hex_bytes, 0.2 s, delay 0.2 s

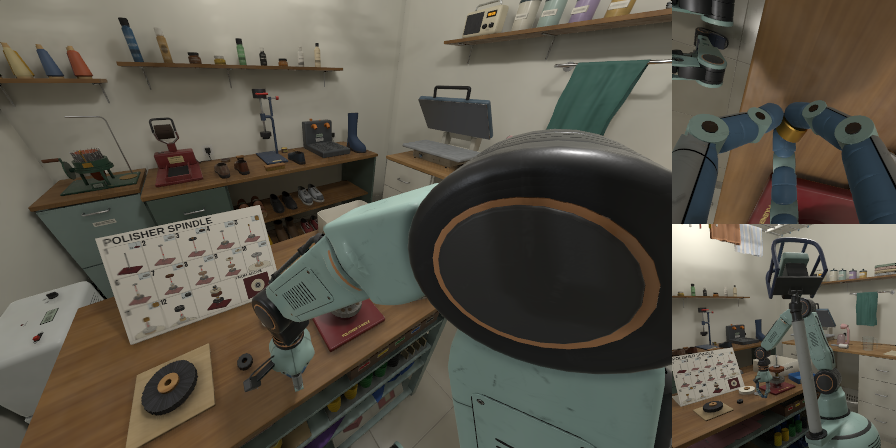R -91 568 249, 0 100 0, -34 0 94, 5, tips 0 -9 146, 8 5 147, -10 6 147. Base. Camera 613, 0 54 84, 100 0 0

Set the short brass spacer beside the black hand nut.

88796F7F98077FB4B2FFF80080D7F77E17EC7E582A7F17E8800800800
